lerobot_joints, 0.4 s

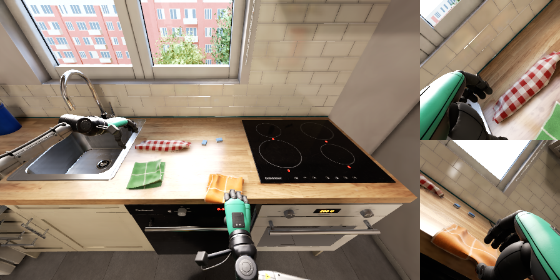R joints 18 41 -80 117 -57 -75 98, 379 -64 202, 67 1 -74, 74 0 67, 32, tips 15 23 124, 21 70 125, 4 70 125, -12 70 122, -28 73 110. L joints 50 58 -52 79 69 -38 1, 621 346 308, 23 -6 -97, -94 24 -24, 73, tips 15 -3 125, 21 -90 125, 4 -91 126, -13 -91 122, -28 -93 108. Torso joints 423. Base. Head 0 39. Camera 88 0 733, 77 0 -63, 0 -100 0
{"right_j1.pos": 17.5, "right_j2.pos": 40.6, "right_j3.pos": -79.6, "right_j4.pos": 116.8, "right_j5.pos": -56.8, "right_j6.pos": -74.9, "right_j7.pos": 97.9, "right_grip.pos": 33, "right_thumb_x.pos": 15.0, "right_thumb_y.pos": 23.2, "right_thumb_z.pos": 124.1, "right_index_x.pos": 20.9, "right_index_y.pos": 70.0, "right_index_z.pos": 125.4, "right_middle_x.pos": 3.9, "right_middle_y.pos": 70.1, "right_middle_z.pos": 125.4, "right_ring_x.pos": -12.2, "right_ring_y.pos": 70.1, "right_ring_z.pos": 122.1, "right_little_x.pos": -27.5, "right_little_y.pos": 72.6, "right_little_z.pos": 109.6, "left_j1.pos": 50.4, "left_j2.pos": 57.5, "left_j3.pos": -51.8, "left_j4.pos": 79.2, "left_j5.pos": 69.2, "left_j6.pos": -38.4, "left_j7.pos": 0.6, "left_grip.pos": 76, "left_thumb_x.pos": 15.0, "left_thumb_y.pos": -2.9, "left_thumb_z.pos": 124.6, "left_index_x.pos": 21.1, "left_index_y.pos": -90.3, "left_index_z.pos": 125.4, "left_middle_x.pos": 4.3, "left_middle_y.pos": -90.6, "left_middle_z.pos": 125.7, "left_ring_x.pos": -12.8, "left_ring_y.pos": -91.4, "left_ring_z.pos": 121.9, "left_little_x.pos": -28.0, "left_little_y.pos": -93.0, "left_little_z.pos": 107.8, "t1.pos": 422.6, "forward.pos": 0.0, "left.pos": 0.0, "turn_left.pos": 0.0, "pan.pos": 0.0, "tilt.pos": 38.9}

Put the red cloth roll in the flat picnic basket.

{"right_j1.pos": 22.6, "right_j2.pos": 41.6, "right_j3.pos": -72.4, "right_j4.pos": 128.8, "right_j5.pos": -32.5, "right_j6.pos": -79.1, "right_j7.pos": 81.8, "right_grip.pos": 33, "right_thumb_x.pos": 15.0, "right_thumb_y.pos": 23.3, "right_thumb_z.pos": 124.1, "right_index_x.pos": 20.9, "right_index_y.pos": 70.7, "right_index_z.pos": 124.5, "right_middle_x.pos": 4.6, "right_middle_y.pos": 70.2, "right_middle_z.pos": 124.7, "right_ring_x.pos": -12.9, "right_ring_y.pos": 69.6, "right_ring_z.pos": 122.2, "right_little_x.pos": -28.1, "right_little_y.pos": 72.0, "right_little_z.pos": 109.1, "left_j1.pos": 50.4, "left_j2.pos": 57.5, "left_j3.pos": -51.8, "left_j4.pos": 79.2, "left_j5.pos": 69.2, "left_j6.pos": -38.4, "left_j7.pos": 0.6, "left_grip.pos": 75, "left_thumb_x.pos": 15.1, "left_thumb_y.pos": -3.4, "left_thumb_z.pos": 124.7, "left_index_x.pos": 21.1, "left_index_y.pos": -90.5, "left_index_z.pos": 125.4, "left_middle_x.pos": 4.4, "left_middle_y.pos": -90.3, "left_middle_z.pos": 125.7, "left_ring_x.pos": -12.8, "left_ring_y.pos": -91.2, "left_ring_z.pos": 121.8, "left_little_x.pos": -27.9, "left_little_y.pos": -93.1, "left_little_z.pos": 107.8, "t1.pos": 422.6, "forward.pos": 0.1, "left.pos": 0.0, "turn_left.pos": 0.0, "pan.pos": 0.2, "tilt.pos": 39.0}
